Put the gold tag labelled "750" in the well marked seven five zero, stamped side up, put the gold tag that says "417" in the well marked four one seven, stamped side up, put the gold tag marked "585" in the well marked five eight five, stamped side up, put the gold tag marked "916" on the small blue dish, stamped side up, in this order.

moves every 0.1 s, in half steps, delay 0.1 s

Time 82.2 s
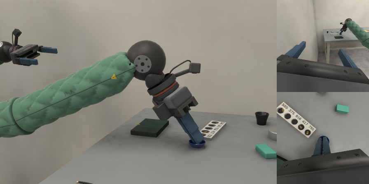C512 R534563417553585495532474409004e388557443 L413524551591507460459526412110e244558556

hold
R497496499
R497486499e506500494
R497472499
R496454505503498501500
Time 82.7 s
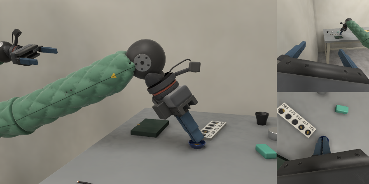C512 R533560417553585495532474409004e388557442 L413524551591507460459526412110e244558556

R492442514509496499500
R488436523516490500500e523490512
R482432532524486502500e524488513
R481432538527484502540e527486517
R481438538526484501540
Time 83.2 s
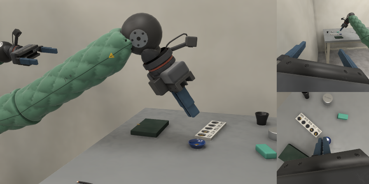C512 R530543424552584516542491410016e393554446 L413524551591507460459526412110e244558556

R485452530522486501540
R489464521516490500533
R493476511510494501500
hold
R498494501
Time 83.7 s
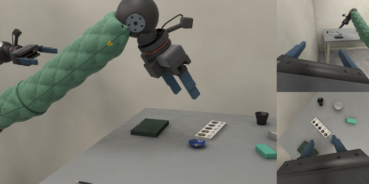C512 R528537428550582527548500412060e397552449 L413524551591507460459526412110e244558556

hold
hold
hold
hold
hold
